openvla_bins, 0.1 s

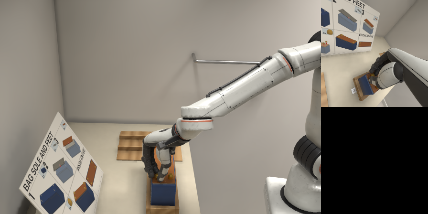R -11 215 1185, -3 89 45, -63 -37 68, 11, tips 22 50 177, 33 82 178, 9 82 178, -14 57 93, -30 55 84. Base. Camera 862, 4 -89 -45

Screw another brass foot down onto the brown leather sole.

128 129 129 128 124 126 12 128 131 127 128 126 128 128 127 127 128 128 128 128 128 128 128 128 128
